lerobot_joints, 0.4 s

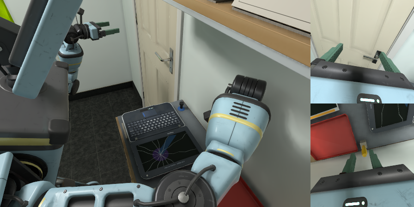R joints 123 28 -85 67 -87 99 -139, 623 -208 173, 1 1 -100, 2 100 1, 40. L joints 35 46 50 143 -134 83 16, 409 506 355, 97 24 -7, 24 -97 -3, 110. Torso joints 410. Base. Camera 290 -484 663, 24 72 -65, 94 -35 -3
{"right_j1.pos": 122.9, "right_j2.pos": 27.6, "right_j3.pos": -85.5, "right_j4.pos": 66.8, "right_j5.pos": -87.4, "right_j6.pos": 98.6, "right_j7.pos": -139.3, "right_grip.pos": 37, "left_j1.pos": 34.5, "left_j2.pos": 45.6, "left_j3.pos": 49.7, "left_j4.pos": 142.9, "left_j5.pos": -134.4, "left_j6.pos": 82.7, "left_j7.pos": 16.3, "left_grip.pos": 100, "t1.pos": 410.0, "forward.pos": 0.0, "left.pos": 0.0, "turn_left.pos": 0.0}

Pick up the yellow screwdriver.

{"right_j1.pos": 121.9, "right_j2.pos": 26.4, "right_j3.pos": -85.7, "right_j4.pos": 64.7, "right_j5.pos": -88.2, "right_j6.pos": 97.5, "right_j7.pos": -140.1, "right_grip.pos": 37, "left_j1.pos": 34.5, "left_j2.pos": 45.5, "left_j3.pos": 49.6, "left_j4.pos": 142.8, "left_j5.pos": -134.4, "left_j6.pos": 82.6, "left_j7.pos": 16.3, "left_grip.pos": 100, "t1.pos": 410.0, "forward.pos": -0.1, "left.pos": -0.2, "turn_left.pos": 0.0}
